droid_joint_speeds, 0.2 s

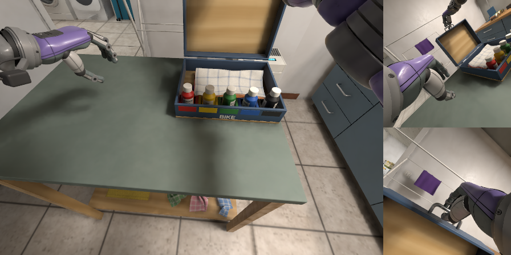R joints 127 5 -66 37 19 -36 50, 864 -64 347, 74 2 -67, 67 1 74, 12, tips 15 34 124, 21 61 125, 4 61 125, -13 60 122. L joints 104 86 -69 123 70 -29 22, 539 255 167, 42 -21 -88, -79 40 -47, 44, tips 15 -17 125, 21 -76 125, 4 -76 126, -12 -77 121. Torso joints 324. Base. Head 5 52. Camera 189 7 397, 61 5 -79, 9 -100 0

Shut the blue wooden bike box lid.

[0.00, 0.00, 0.00, 0.00, 0.00, 0.00, 0.00, 0.96, 0.000, 0.014, 0.000, 0.000, -0.015, 0.000, 0.000, -0.016, 0.000, 0.000, -0.019, 0.000, 0.00, 0.00, 0.00, 0.00, 0.00, 0.00, 0.00, 0.54, 0.000, 0.000, 0.000, 0.000, 0.000, 0.000, 0.000, 0.000, 0.000, 0.000, 0.000, 0.000, 0.000, 0.000, 0.000, 0.00, 0.00, 0.00]
